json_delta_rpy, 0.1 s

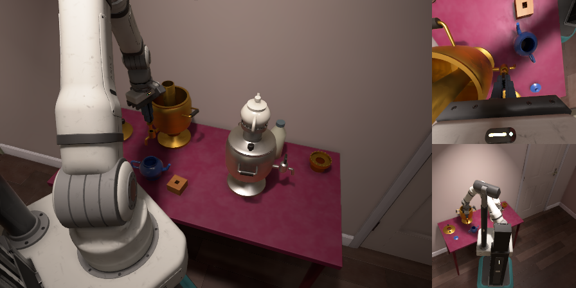R 363 370 182, 1 0 -100, -97 -23 0, 5. Base. Camera 8 -346 785, 50 53 -69, 73 -68 1

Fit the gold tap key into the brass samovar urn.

{"arm": {"position": {"x": -0.9, "y": 0.5, "z": -3.3}, "grip": 0.00}}
